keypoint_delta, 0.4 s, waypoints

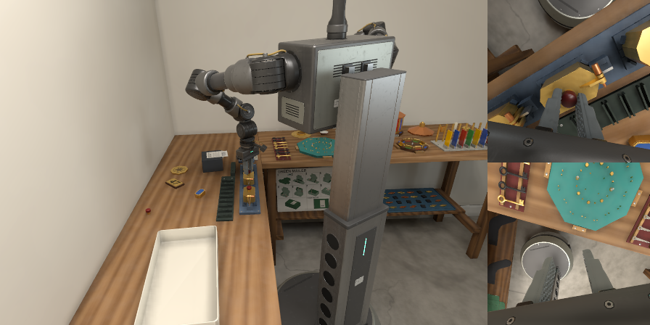R 400 479 1594, 0 100 0, 87 0 49, 40. L -7 677 1311, 0 100 0, -69 0 -72, 21. Base. Camera 762, -2 43 90, 100 4 0

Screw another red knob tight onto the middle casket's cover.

R501500500497499500497500500 L500500500490501490510501512 B500500499
